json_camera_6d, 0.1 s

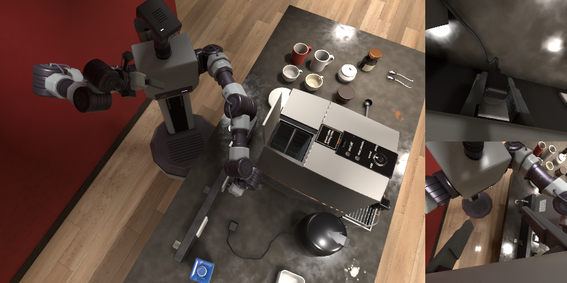R -230 -189 978, 33 -4 94, 94 -7 -33, 104. L 85 196 1241, -25 26 93, -47 81 -35, 35. Camera 1268, -1 -41 -91
{"right": {"position": [-0.230, -0.189, 0.978], "rotation": [-0.074, -0.997, -0.011, 0.940, -0.066, -0.334], "gripper": 0.104}, "left": {"position": [0.085, 0.196, 1.241], "rotation": [0.843, 0.532, 0.081, -0.474, 0.806, -0.354], "gripper": 0.035}}

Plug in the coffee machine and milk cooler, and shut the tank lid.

{"right": {"position": [-0.230, -0.189, 0.978], "rotation": [-0.073, -0.997, -0.010, 0.940, -0.066, -0.335], "gripper": 0.104}, "left": {"position": [0.081, 0.196, 1.242], "rotation": [0.840, 0.537, 0.085, -0.478, 0.804, -0.354], "gripper": 0.026}}
